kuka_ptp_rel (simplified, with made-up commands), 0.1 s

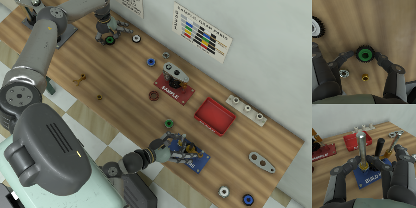R joints -16 2 -55 106 68 -16 78, 439 -48 115, 89 -17 -42, -18 -98 3, 9, tips 0 -16 144, 23 78 145, 0 10 147, -23 81 144. L joints 68 48 -106 40 -58 20 77, 531 547 18, -2 -10 -99, -98 18 0, 51, tips 0 35 145, 23 -102 129, 0 -33 147, -23 -103 129. Torso joints 875. Base. Camera 154 -229 1448, 22 26 -94, 76 -65 0

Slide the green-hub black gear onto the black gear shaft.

R: PTP_REL {A1 0.03, A2 0.05, A3 0.22, A4 -1.12, A5 -0.49, A6 0.34, A7 1.12}
R: GRIP(0.0)
L: PTP_REL {A1 -0.01, A2 -0.06, A3 -0.04, A4 -0.13, A5 0.00, A6 0.08, A7 -0.03}
L: GRIP(32.6)
L: SET_thumb({thumb_x 0.0, thumb_y -1.2, thumb_z 0.0})
L: SET_middle({middle_x 0.0, middle_y 1.2, middle_z -0.2})
